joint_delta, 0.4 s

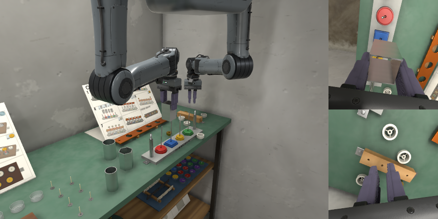R joints -14 -6 22 103 -6 -88 28, 322 -357 132, 0 0 -100, 71 71 0, 16. L joints 1 9 -71 108 19 -101 -28, 192 -62 207, 0 0 -100, 98 17 0, 45. Torso joints 727. Base. Camera -459 534 521, 71 -61 -35, -66 -75 0

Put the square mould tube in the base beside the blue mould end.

R501500501500500500499500 L463473528374487620484494
